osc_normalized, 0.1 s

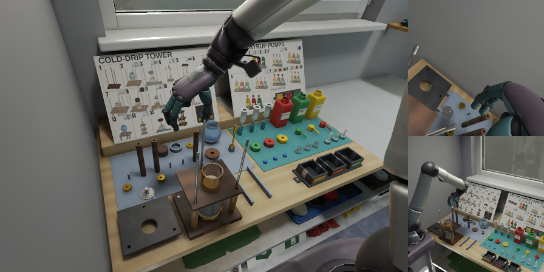R 509 56 1066, 6 0 -100, 0 100 0, 63, tips 15 8 125, 24 85 125, 6 86 126, -9 40 65, -21 39 60. Base. Camera 93 226 1383, 69 -36 -63, -41 -91 6

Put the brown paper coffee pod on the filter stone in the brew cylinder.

[0.122, 0.023, -0.075, 0.002, -0.024, -0.093, -0.32, 0.000, 0.000, 0.000, 0.000, 0.000, 0.000, 0.000, 0.000, 0.000, 0.000, 0.000, 0.000, 0.000, 0.000, 0.000, 0.000, 0.000, 0.000]
